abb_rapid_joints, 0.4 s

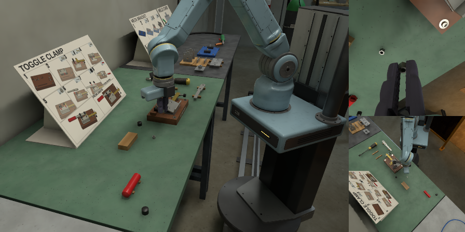R joints 7 32 11 109 -21 47 -107, 541 10 943, 0 0 -100, -97 -25 0, 9. Torso joints 523. Base. Camera 823 767 1363, -34 -80 -49, -92 39 1
MoveAbsJ [7.0,32.1,11.1,108.8,-21.3,46.8,-107.5], vmax, fine, tool0;
g_MoveTo 9.1;
Set_torso [523.2];
Set_base [0.0,0.0,0.0];

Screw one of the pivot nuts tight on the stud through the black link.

MoveAbsJ [24.2,30.0,19.8,114.7,-27.7,44.3,-142.4], vmax, fine, tool0;
g_MoveTo 0.0;
Set_base [-0.1,-0.1,0.0];
